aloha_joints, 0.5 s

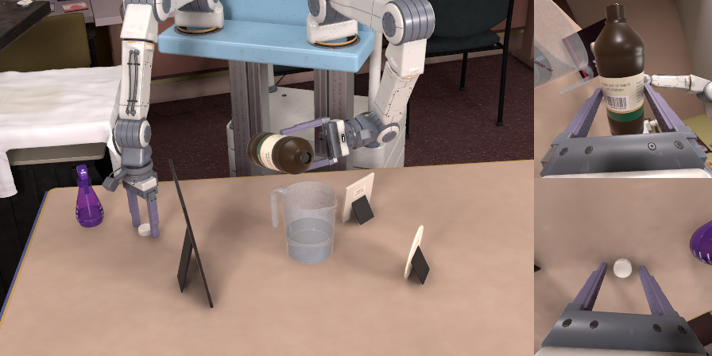R joints -7 71 82 0 27 -149, 765 -124 14, 0 0 -100, -41 -91 0, 60. L joints 44 76 128 92 91 46, 629 187 190, 73 -68 0, -23 -25 94, 76. Torso joints 746. Camera 2109 732 1025, -80 -33 -50, -35 93 -4
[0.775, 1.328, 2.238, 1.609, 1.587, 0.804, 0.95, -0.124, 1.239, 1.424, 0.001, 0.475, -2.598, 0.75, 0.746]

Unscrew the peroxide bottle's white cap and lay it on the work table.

[0.773, 1.299, 2.277, 1.609, 1.598, 1.050, 0.83, -0.124, 1.060, 1.524, 0.001, 0.554, -2.597, 0.75, 0.747]
